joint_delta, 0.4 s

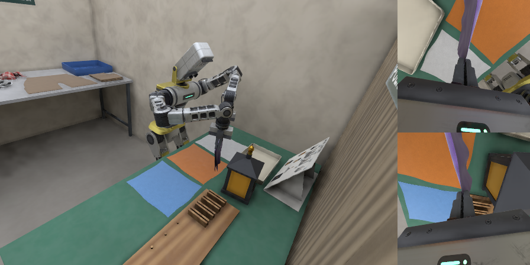R joints 98 39 -83 81 -85 104 -71, 508 -220 1036, -1 0 -100, 91 41 0, 2. L joints 127 3 -116 84 -49 75 1, 422 -29 1037, 0 0 -100, -91 -41 0, 3. Torso joints 383. Base. Camera 894 -987 1596, -48 72 -50, 78 61 13

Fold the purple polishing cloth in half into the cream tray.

R500501501502500499500498 L501499500500500500501502 B498500499
